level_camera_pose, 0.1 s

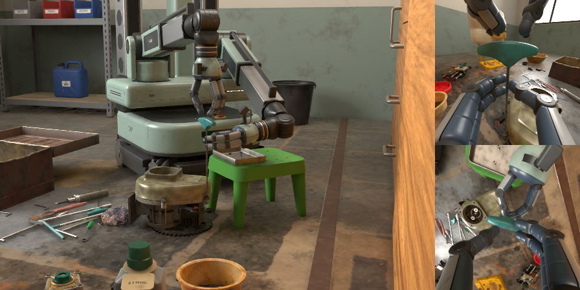R -30 218 1486, 0 100 0, 77 0 -63, 25, tips 0 -22 145, 12 21 146, -12 20 147. L -23 308 1489, -92 11 -39, -39 0 92, 0, tips 0 9 145, 12 -8 147, -12 -8 147. Camera 585, 0 21 98, 100 0 0
R493555621500600500577500437025t500500500i500500500m500500500 L494577622408511461461500592000t500500500i500500500m500500500

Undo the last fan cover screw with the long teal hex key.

R492555621500600500525500403025t500499500m500501500 Lt500495498i500505498m500505498
